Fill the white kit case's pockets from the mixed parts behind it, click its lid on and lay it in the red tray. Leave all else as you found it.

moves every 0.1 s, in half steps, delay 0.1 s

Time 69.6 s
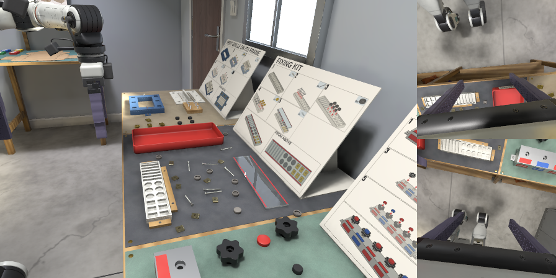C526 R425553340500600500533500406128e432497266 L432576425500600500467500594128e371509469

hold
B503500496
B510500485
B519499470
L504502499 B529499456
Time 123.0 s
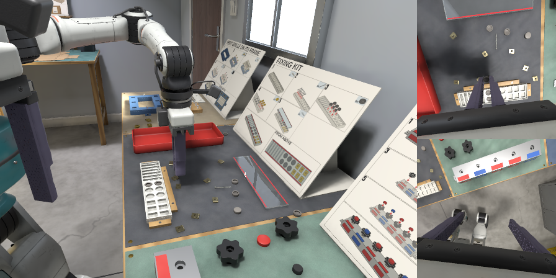C526 R455553302500600500485500401128e427496233 L483594395501600501529500404016e454514463

L445524457
L470518477
L491506493
hold
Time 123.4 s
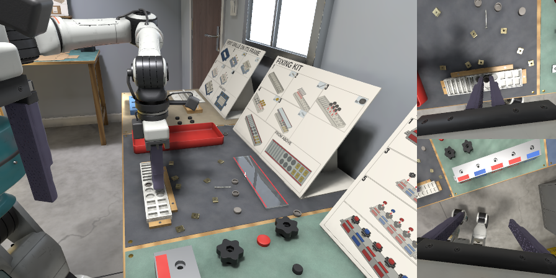C526 R455553302500600500485500401128e427496233 L476597389500600500529500404016e456516460

hold
L500506500
L500512500
L500512500
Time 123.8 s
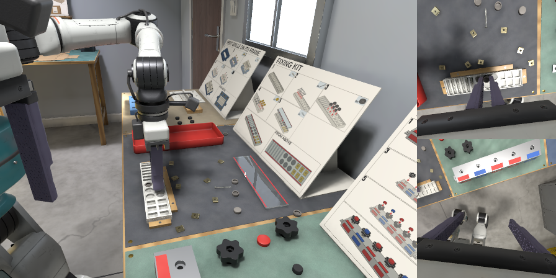C526 R455553302500600500485500401128e427496233 L476599389500600500529500404016e456516460

L502508499500500500510
L500504500500500500509
hold
L500500500
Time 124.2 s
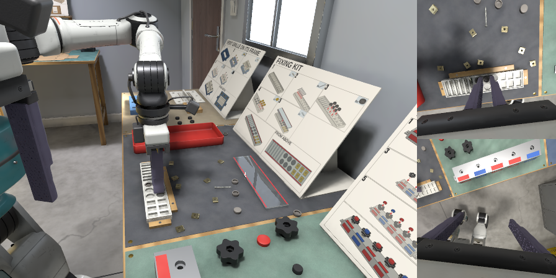C526 R455553302500600500485500401128e427496233 L476600389500600500529500404026e456517460

L500498500
L500486500
L504474500
L526472507
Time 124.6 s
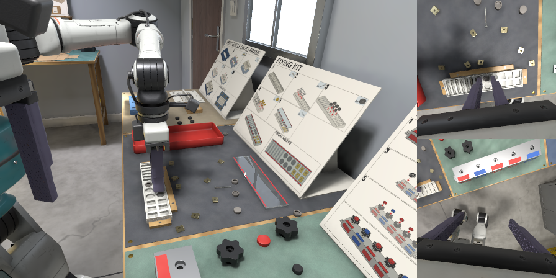C526 R455553302500600500485500401128e427496233 L476597389500600500529500404025e456516460

L552474514
L577482522
L595488526e510490488
L607498528
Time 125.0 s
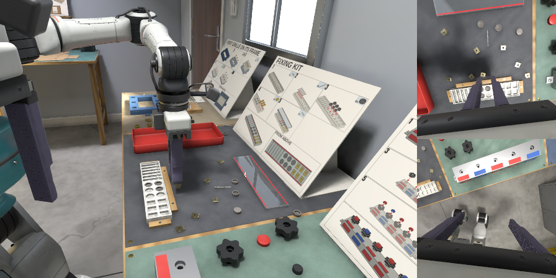C526 R455553302500600500485500401128e426496233 L492593393499600500529500404025e457514459

L612504530
L608512530
L602518528
L586526523
